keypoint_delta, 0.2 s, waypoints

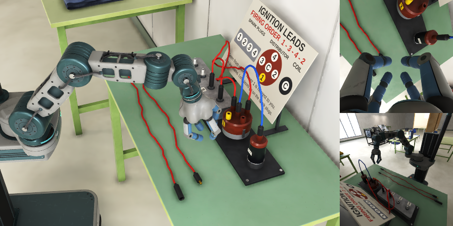R 115 995 1064, 30 95 10, 61 -10 -79, 36, tips 0 -28 157, 28 0 158, 0 27 157, -27 0 158. Base. Camera 1204, 0 65 76, 100 0 0

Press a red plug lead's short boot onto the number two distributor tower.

R508523518441508477464513486t500500500i500500500m500500500r499500500 B500500500
